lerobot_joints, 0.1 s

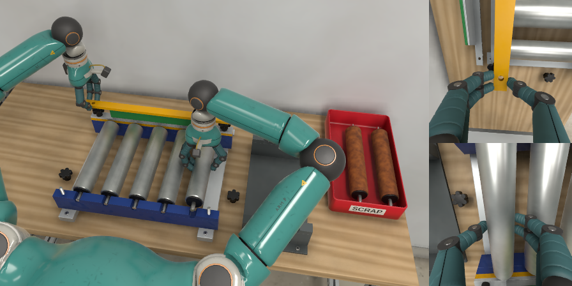R joints 142 70 -82 109 119 -95 -18, 446 -133 87, -6 1 -100, 0 100 1, 41, tips 0 -29 145, 12 29 146, -12 29 147. L joints 143 68 -82 79 -70 105 -135, 570 216 153, 4 0 -100, -100 0 -4, 18, tips 0 18 145, 12 -17 147, -12 -17 146. Torso joints 307. Base. Camera -211 -262 920, 66 10 -74, 15 -99 1
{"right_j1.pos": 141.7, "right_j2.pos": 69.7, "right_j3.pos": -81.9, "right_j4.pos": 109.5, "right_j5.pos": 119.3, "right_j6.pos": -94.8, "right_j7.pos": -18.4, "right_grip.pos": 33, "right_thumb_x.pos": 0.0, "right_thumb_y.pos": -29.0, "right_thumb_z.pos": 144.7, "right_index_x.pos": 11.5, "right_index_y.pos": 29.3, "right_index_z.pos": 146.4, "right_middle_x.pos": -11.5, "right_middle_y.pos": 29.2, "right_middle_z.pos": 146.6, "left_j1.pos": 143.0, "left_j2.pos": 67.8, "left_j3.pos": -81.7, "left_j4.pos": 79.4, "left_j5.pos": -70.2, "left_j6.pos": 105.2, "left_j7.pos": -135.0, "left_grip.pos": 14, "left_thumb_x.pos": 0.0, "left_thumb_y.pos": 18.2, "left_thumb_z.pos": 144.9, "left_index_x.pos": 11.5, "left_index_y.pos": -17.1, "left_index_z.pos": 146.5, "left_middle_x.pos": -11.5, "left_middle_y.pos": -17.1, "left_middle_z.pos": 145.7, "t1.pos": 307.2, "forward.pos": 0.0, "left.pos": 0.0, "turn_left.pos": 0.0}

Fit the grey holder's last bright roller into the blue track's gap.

{"right_j1.pos": 141.5, "right_j2.pos": 70.9, "right_j3.pos": -81.7, "right_j4.pos": 112.9, "right_j5.pos": 116.8, "right_j6.pos": -92.7, "right_j7.pos": -16.7, "right_grip.pos": 21, "right_thumb_x.pos": 0.0, "right_thumb_y.pos": 2.2, "right_thumb_z.pos": 131.5, "right_index_x.pos": 11.5, "right_index_y.pos": 3.5, "right_index_z.pos": 138.3, "right_middle_x.pos": -11.5, "right_middle_y.pos": 2.4, "right_middle_z.pos": 136.7, "left_j1.pos": 143.0, "left_j2.pos": 67.8, "left_j3.pos": -81.7, "left_j4.pos": 79.4, "left_j5.pos": -70.2, "left_j6.pos": 105.3, "left_j7.pos": -135.1, "left_grip.pos": 3, "left_thumb_x.pos": 0.0, "left_thumb_y.pos": -1.9, "left_thumb_z.pos": 135.8, "left_index_x.pos": 11.5, "left_index_y.pos": -1.2, "left_index_z.pos": 140.6, "left_middle_x.pos": -11.5, "left_middle_y.pos": -2.7, "left_middle_z.pos": 139.8, "t1.pos": 307.3, "forward.pos": -0.2, "left.pos": -0.1, "turn_left.pos": 0.0}
